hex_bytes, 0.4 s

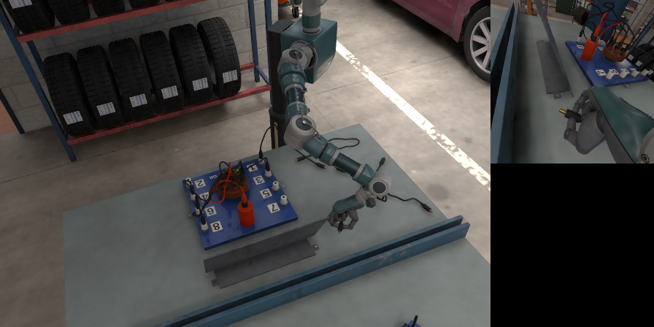R 230 1242 960, -12 94 -33, -94 0 33, 2, tips 18 37 105, 18 62 106, 6 45 63, -10 43 56, -22 42 51. Base. Camera 1283, -6 68 73, 100 9 0

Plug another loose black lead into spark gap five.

8B6804625800800800FFF800800800800800800800800800800800800800800800800800800
